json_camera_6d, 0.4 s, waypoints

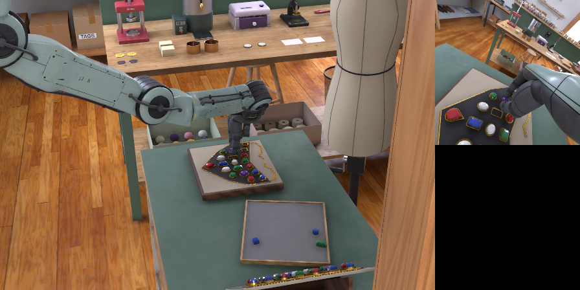R 50 4 1902, -9 87 49, -12 -50 86, 2, tips 20 41 148, 21 71 150, 8 53 85, -13 49 75. Camera 993, -3 -87 -49
{"arm": {"position": [0.050, 0.004, 1.902], "rotation": [-0.988, -0.019, -0.153, -0.124, -0.498, 0.858], "gripper": 0.002, "thumb": [0.020, 0.041, 0.148], "index": [0.021, 0.071, 0.150], "middle": [0.008, 0.053, 0.085], "ring": [-0.013, 0.049, 0.075]}}

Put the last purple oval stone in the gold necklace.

{"arm": {"position": [0.050, 0.005, 1.903], "rotation": [-0.988, -0.018, -0.153, -0.124, -0.498, 0.858], "gripper": 0.000, "thumb": [0.020, 0.042, 0.148], "index": [0.021, 0.070, 0.149], "middle": [0.008, 0.053, 0.084], "ring": [-0.013, 0.049, 0.075]}}
